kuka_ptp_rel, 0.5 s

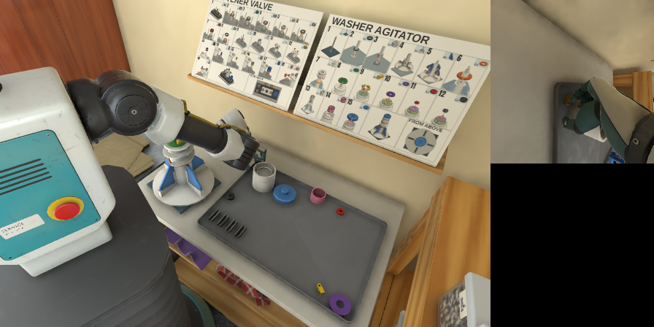R joints -9 49 70 27 -94 90, 164 -632 36, -34 29 -89, -37 -92 -15, 22, tips 15 21 124, 15 73 125, 6 44 74, -10 40 66, -21 39 59. Torso joints 426. Base. Camera -464 -103 820, 58 -44 -68, -58 -81 3

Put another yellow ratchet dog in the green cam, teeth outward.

PTP_REL {A1 4.49, A2 -2.71, A3 -6.00, A4 -9.34, A5 -3.10, A6 3.53}
GRIP(22.7)
SET_index({index_x 0.1, index_y 1.4, index_z 0.0})
